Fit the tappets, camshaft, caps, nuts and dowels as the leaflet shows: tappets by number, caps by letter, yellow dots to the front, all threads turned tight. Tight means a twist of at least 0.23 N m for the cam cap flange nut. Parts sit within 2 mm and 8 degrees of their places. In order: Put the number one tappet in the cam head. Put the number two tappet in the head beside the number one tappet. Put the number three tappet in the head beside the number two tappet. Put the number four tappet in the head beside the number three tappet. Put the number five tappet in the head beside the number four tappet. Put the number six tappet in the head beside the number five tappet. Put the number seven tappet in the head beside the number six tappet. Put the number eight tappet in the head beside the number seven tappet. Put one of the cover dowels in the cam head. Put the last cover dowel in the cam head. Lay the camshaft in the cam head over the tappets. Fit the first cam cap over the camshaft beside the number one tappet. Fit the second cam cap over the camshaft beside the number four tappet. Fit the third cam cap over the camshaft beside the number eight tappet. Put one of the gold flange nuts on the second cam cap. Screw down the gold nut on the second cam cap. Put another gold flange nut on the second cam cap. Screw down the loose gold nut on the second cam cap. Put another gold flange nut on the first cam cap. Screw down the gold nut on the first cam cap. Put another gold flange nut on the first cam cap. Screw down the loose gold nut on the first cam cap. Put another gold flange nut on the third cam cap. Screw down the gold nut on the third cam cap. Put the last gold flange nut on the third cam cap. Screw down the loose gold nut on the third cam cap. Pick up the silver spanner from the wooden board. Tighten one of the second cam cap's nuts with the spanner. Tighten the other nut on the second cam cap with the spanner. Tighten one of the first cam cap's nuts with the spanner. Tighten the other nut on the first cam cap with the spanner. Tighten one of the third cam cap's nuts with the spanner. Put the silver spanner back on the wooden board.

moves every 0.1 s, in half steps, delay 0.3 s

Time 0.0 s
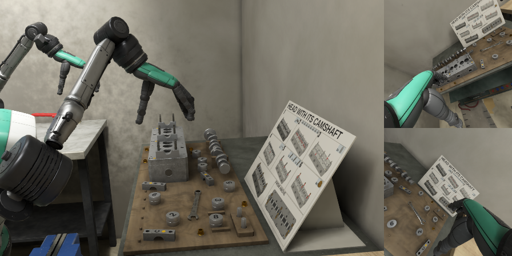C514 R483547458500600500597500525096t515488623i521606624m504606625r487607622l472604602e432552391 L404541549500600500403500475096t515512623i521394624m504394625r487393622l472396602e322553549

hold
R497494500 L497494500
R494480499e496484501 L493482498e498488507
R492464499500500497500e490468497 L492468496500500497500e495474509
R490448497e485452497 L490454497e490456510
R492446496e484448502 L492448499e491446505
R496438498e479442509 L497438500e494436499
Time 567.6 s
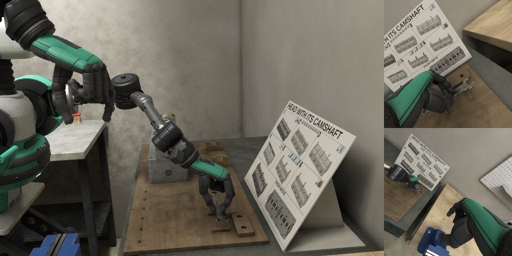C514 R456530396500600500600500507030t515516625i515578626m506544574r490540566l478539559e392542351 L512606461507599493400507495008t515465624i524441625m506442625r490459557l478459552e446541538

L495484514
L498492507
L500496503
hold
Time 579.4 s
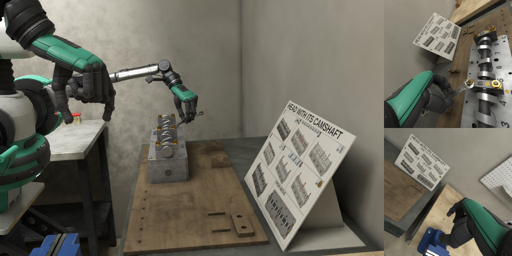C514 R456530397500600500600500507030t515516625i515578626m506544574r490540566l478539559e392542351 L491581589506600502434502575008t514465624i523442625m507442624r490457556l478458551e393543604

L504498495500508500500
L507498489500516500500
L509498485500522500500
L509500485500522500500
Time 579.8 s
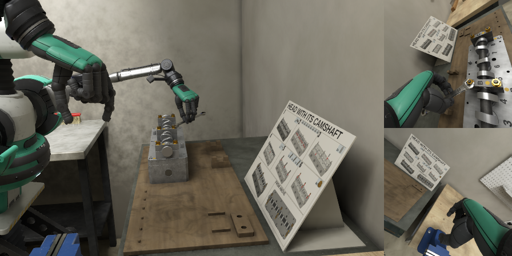C514 R456530397500600500600500507030t515516625i515578626m506544574r490540566l478539559e392542351 L492581589505600502436502577008t514465624i523442625m507442624r490457556l478458551e394543604

L505498491500514500500
hold
hold
hold
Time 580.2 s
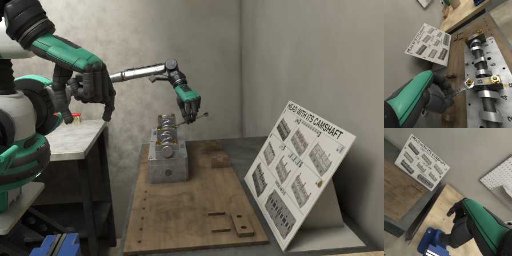C514 R456530397500600500600500507030t515516625i515578626m506544574r490540566l478539559e392542351 L493581587505600501447502585008t514466624i523442625m507443624r490457556l478458551e399542602

hold
L499498498500496500500
L495498504500490500500
L492498506500486500500
L493498508500486500500
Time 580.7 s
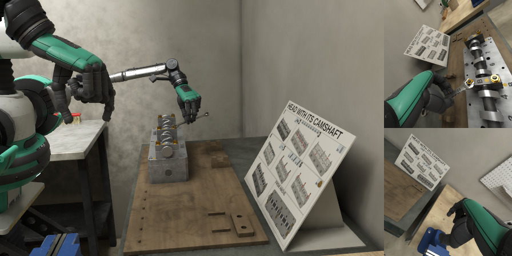C514 R456530397500600500600500507030t515516625i515578626m506544574r490540566l478539559e392542351 L493581587506600502447502585008t514466624i523442625m507443624r490457556l478458551e399542602

L498498507
L501498507500500500500
L505498506
L505500506
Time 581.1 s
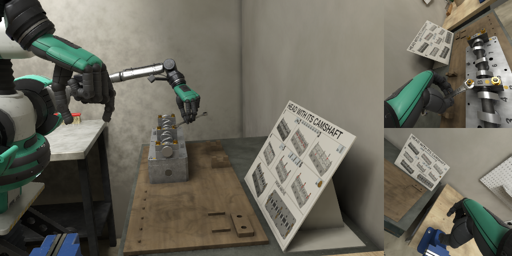C514 R456530396500600500600500507030t515516625i515578626m506544574r490540566l478539559e392542351 L492581589505600502440502580008t514466624i523442625m507442624r490457556l478458551e396543603

L505498506t503477491m499509496
L503498508
L505498509
L503498508
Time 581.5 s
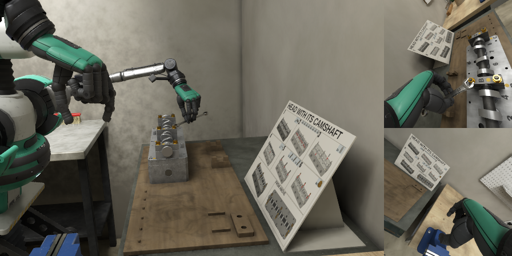C514 R456530396500600500600500507030t515516625i515578626m506544574r490540566l478539559e392542351 L493581590505600502441502581008t514465624i523442625m507442624r490457556l478458551e397543603

L498488504500494500500
L490478500500486500500
L476472498500474500500
L463472498502460499500
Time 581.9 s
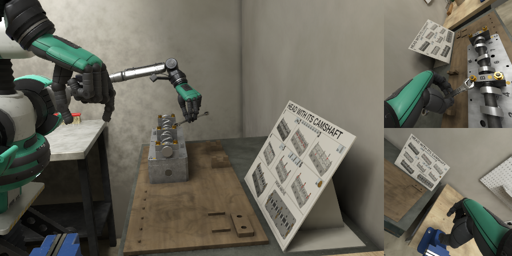C514 R456530397500600500600500507030t515516625i515578626m506544574r490540566l478539559e392542351 L494580591505600502440502580008t514465624i523442625m507442624r490457556l478458551e398543603

L450476498500446500500
L442480497500436500500
L436488496500432500500
L438494495500430500500
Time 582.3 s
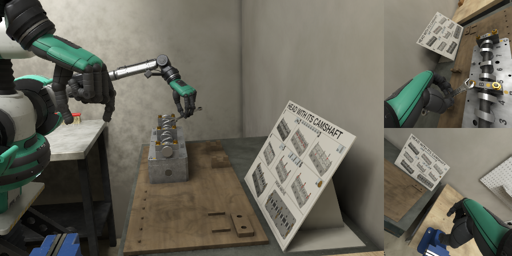C514 R456530397500600500600500507030t515516625i515578626m506544574r490540566l478539559e392542351 L487575591505600504421502562008t514465624i523442625m507442624r490457556l478458551e386544606

L439498497498430501500
L439498497498430501500e444528496
L439500497498430501500e455526494
L439500497500430500500e467522493
